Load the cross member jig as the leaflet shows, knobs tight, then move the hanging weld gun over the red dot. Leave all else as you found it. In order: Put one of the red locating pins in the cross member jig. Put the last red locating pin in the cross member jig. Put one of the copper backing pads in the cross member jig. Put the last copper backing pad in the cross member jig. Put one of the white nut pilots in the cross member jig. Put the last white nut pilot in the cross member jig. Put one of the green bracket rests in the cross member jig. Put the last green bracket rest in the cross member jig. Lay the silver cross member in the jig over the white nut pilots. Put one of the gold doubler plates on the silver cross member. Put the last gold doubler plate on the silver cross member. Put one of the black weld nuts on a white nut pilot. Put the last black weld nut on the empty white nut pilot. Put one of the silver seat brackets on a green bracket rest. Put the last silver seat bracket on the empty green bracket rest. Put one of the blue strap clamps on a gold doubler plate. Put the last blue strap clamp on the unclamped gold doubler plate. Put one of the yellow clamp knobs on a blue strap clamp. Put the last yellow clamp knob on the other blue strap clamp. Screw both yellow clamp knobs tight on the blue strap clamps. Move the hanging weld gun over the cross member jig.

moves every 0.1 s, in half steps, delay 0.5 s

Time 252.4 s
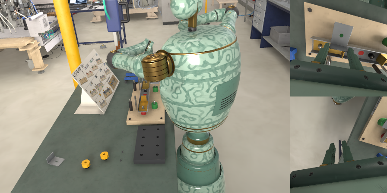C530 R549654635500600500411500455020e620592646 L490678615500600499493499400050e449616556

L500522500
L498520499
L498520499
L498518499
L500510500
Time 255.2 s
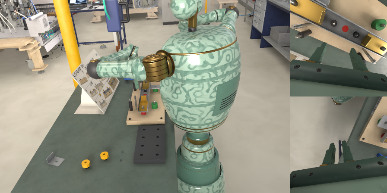C530 R549654636500600500411500455020e621592646 L467676589502600502518502402064e428617530

L431508417499480502500
L431506417499478502500
L431506417497478501500
L431508420497480501500
L433508421500480500500
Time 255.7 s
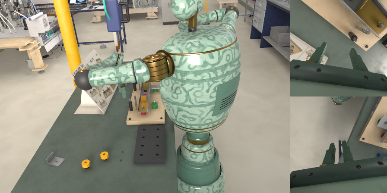C530 R549654636500600500411500455020e621592646 L447678567502600502537501407064e421616501

L431506420500480500500
L432506418499480502500
L433506421499480502500
L431506420500478500500
L430506419500480500500
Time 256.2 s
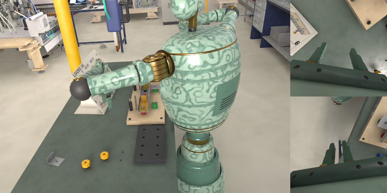C530 R549654636500600500411500455020e621592646 L428680545501600501554500416064e423613475

L431506420499480502500
L431506420497480501500
L431506420497480501500
L431506420499478502500
L431506420500480500500
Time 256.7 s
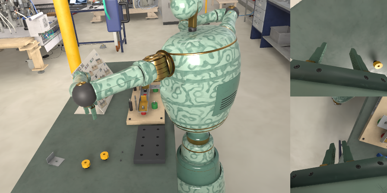C530 R549654636500600500411500455020e621592646 L409682522501600502570500428064e431609456

L431506420500480500500
L430506422499480502500
L432508423499480502500
L438508428499482502500
L446506438499484502500
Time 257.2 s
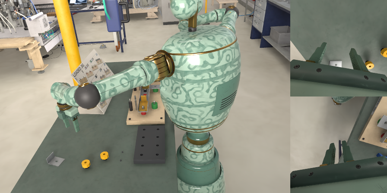C530 R549654635500600500411500455020e621592646 L389684500501600501582500443064e436607449

L461504456499488502500
L478502475499494502500
L490500489
hold
hold
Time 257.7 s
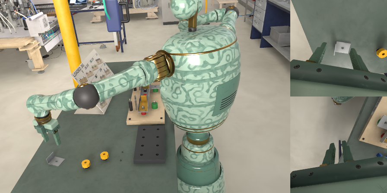C530 R549654635500600500411500455020e621592646 L371686478501600501591499459064e434608450

hold
hold
hold
L501500503
hold
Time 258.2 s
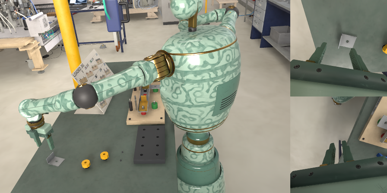C530 R549654635500600500411500455020e620592646 L366687473500600500593500463064e433610453

hold
L500498500
hold
L500498500500498500460
L500500500500498500460
L500500500500500500460
L501500498500500500483
hold
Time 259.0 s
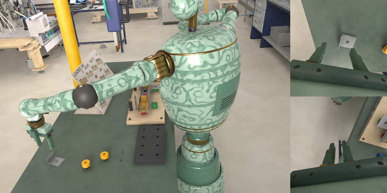C530 R549654635500600500411500455020e620592646 L366687474500600500593500463064e433610453

hold
L504510498
L507528492499500502500
L508540491
L504544493
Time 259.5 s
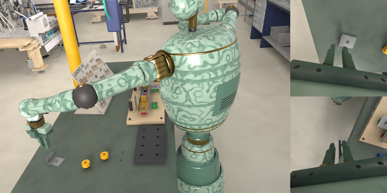C530 R549654635500600500411500455020e620592646 L366687473500600500593500464018e433610453

L501542498
L500538500
L500528500
hold
hold
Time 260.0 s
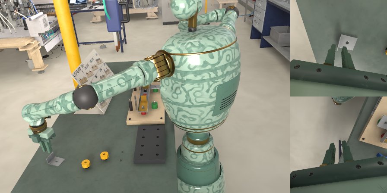C530 R549654635500600500411500455020e620592646 L368694472500600499593500464018e433611453

L502498501
hold
hold
L500500500500500500482
hold
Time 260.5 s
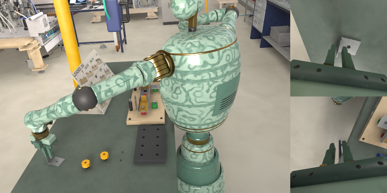C530 R549654635500600500411500455020e620592646 L367701472500600499593500464018e431614456

hold
hold
hold
hold
L502466501
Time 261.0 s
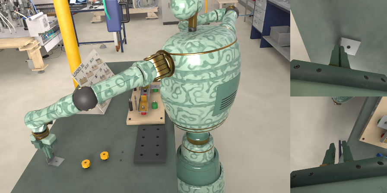C530 R549654635500600500411500455020e620592646 L368701472500600499593500464003e431614456

L509434505
L531430526500502500500
L554444550500506500500
L568462566500508500500
L576474573501508498500
L579478575499508497500
L579480575499508497500
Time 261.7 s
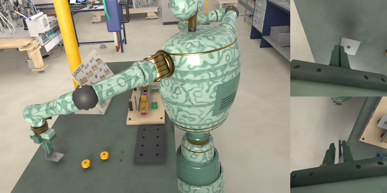C530 R549654635500600500411500455020e620592646 L369692473499600499593501464003e433611453

L579480575501508498500
L579480575501508498500
L581480576501508498500
L580480577499508497500
L576480575499508497500
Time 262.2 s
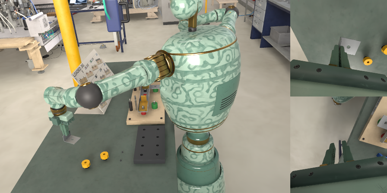C530 R549654635500600500411500455020e620592646 L388683493499600499590501457003e439605445

L576482575501510498500
L579482575501510498500e468516542
L579480575500508500500e465512556
L576478575500508500500e463512562
L576480575501508498500e463514574
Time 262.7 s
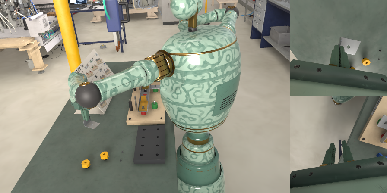C530 R549654635500600500411500455020e620592646 L410678513499600500587501450003e437605447

L577480574499508497500e464514581
L576478573501508498500e469510596
L576480575500510500500
L576482575500510500500
L576484575501508498500
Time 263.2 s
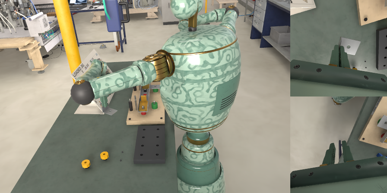C530 R549654635500600500411500455020e620592646 L431672534499600500582501443003e429609460

L576488575501508498500
L576492575501508498500
L578496576501508498500
L578498576501508498500
L578500576501508498500
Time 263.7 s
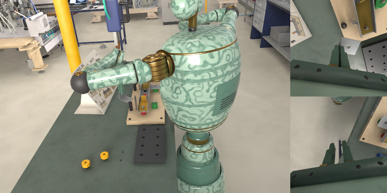C530 R549654636500600500411500455020e620592646 L453667555499600500577501437003e421612488

L578502576501508498500
L576502575501510498500e552510596
L572500571503508499500e556510586
L564500561503506499500
L544500544501506498500
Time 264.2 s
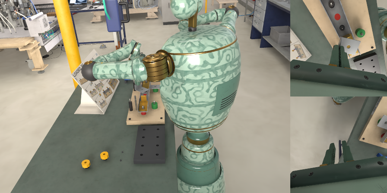C530 R549654636500600500411500455020e620592646 L475666577500600499572500431003e424614520

L524500526
L510500511
hold
hold
hold
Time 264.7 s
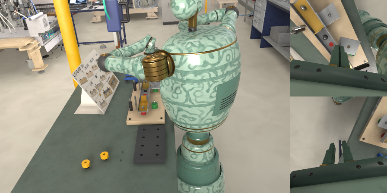C530 R549654636500600500411500455020e620592646 L494666595500600500567500426003e439616546

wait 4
B500499503
B499497510
B498493521
B498489533
B497486543
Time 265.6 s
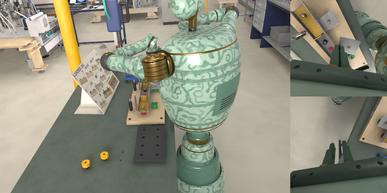C530 R549654636500600500411500455020e620592646 L496667597500600500566500425003e442616549

B497483552
B497480561
B496478567
B495476572
B496475575
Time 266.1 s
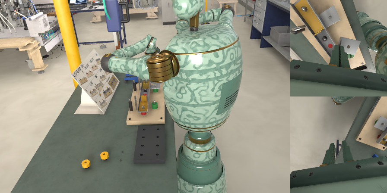C530 R544654637500600500415500448020e615592652 L494666595500600500572500431003e443616544

B496475576
B496475576
B496475575
B496476571
B496479564
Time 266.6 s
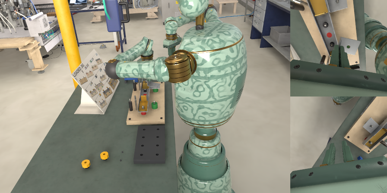C530 R526654638500600500430500428020e593592670 L489666585500600500587500451003e451616524

B496481557
B497484549
B498487540
B498490529
B498494517
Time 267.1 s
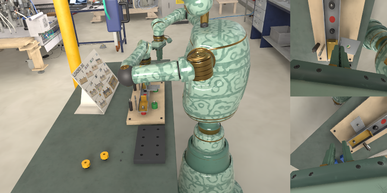C530 R507654635500600500453500412020e562592684 L486666573500600500597500477003e467616504

B499498507
hold
hold
hold
hold
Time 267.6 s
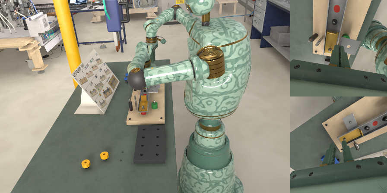C530 R497654630501600500467500405020e541592688 L486667566500600500600500493003e480616494

hold
hold
L501502498
L501524498
L502548497
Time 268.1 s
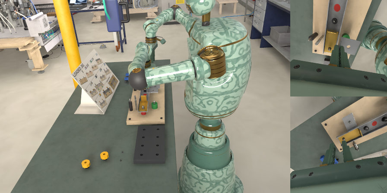C530 R497654630500600500468500405020e540592688 L486667566500600500600500493003e481616493

L502550497
L501538498
L501520498
hold
hold
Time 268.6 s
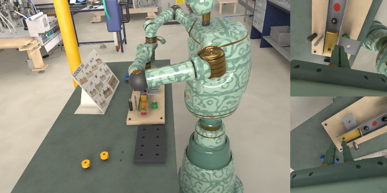C530 R497654630500600500468500405020e540592688 L486670566500600500600500493003e481617493

L500498500
L500500500
L504506500500498500500
L508514498
L505520499
L501522498
L500520500
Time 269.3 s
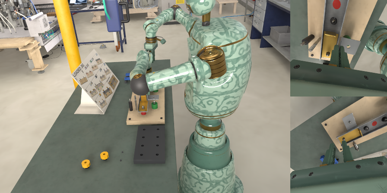C530 R497654630500600500468500405020e540592688 L486678565500600500600500493003e482622492

L498520499
L498520499
L500520500
L500512500
hold
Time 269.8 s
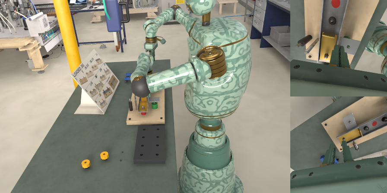C530 R497654630500600500468500405020e540592688 L487682565500600500600500494003e482625492

L500498500500498500500
hold
L500500500500500500516
hold
hold
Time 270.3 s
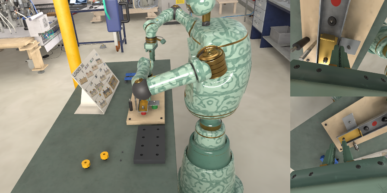C530 R497654630500600500468500405020e540592688 L487687565500600500600500494003e483628492

hold
hold
hold
R486516527503496506520 L501464498
R470534554505492515500 L501432494500502500500e491466495
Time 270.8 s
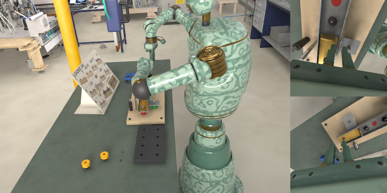C530 R497654630500600500468500405020e540592688 L486687565500600500600500494019e483628492

R461546570505490519500 L502432473500514500500
R456550578506490522500 L503444448500526500500
R453550579506490522500 L503460432500532500500
R452550581507488523500 L502474427500534500500
R454552582507488523500 L503480428498536499500
R454552582505488524500 L503480425498536499500
R454550582505488524500 L503478425498536499500
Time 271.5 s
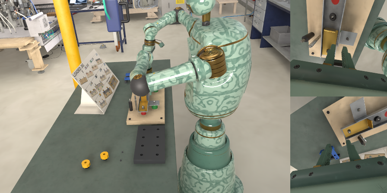C530 R490662642490599503473500404040e546597690 L487675561500600500599500487019e482622489

R455550580505488524500 L504478423500536500500
R456548578505490524500 L503480425500536500500
R459546573503490523500 L503480425497536501500
R468534558502492520500 L503480425497536501500
R478522541502494513500 L503480428498536499500
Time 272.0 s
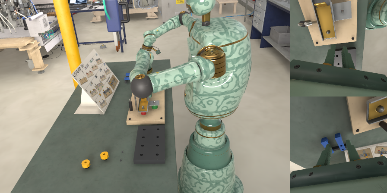C530 R476676664469595504484500401040e556604693 L487668541500600500590500456019e484613470

R489510519 L504480426498536499500
R495500504501500503500 L503480425500536500500
R500498500 L503480425500536500500
L503480425498536499500
L502480429498534499500
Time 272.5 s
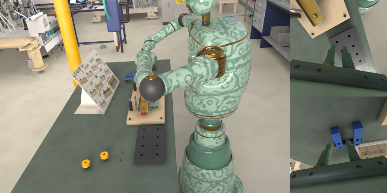C530 R466688683452588503493500400040e557607693 L487662520499600500570501428019e494605450

L503482437498530499500
L503488451498522499500
L502492469500514500500
L499496486500508500500
hold
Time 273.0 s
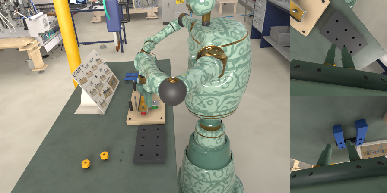C530 R465689684450587503493500400040e556608693 L487656500500600500542500409019e511600433

hold
hold
R490514497
R480530495
R476536497
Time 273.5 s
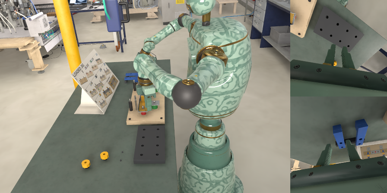C530 R465689684450587503493500400040e556608693 L488654491500600501527501404019e522599426

R479534499
R484532500
R486528501499500502500
R490516501
hold
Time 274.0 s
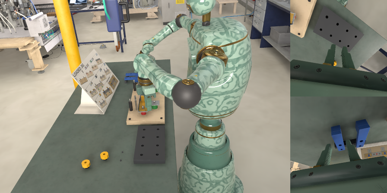C530 R462694684450587503493500400040e552608692 L487654491500600500527500404019e521599426

hold
hold
hold
R500500500500500500460
hold
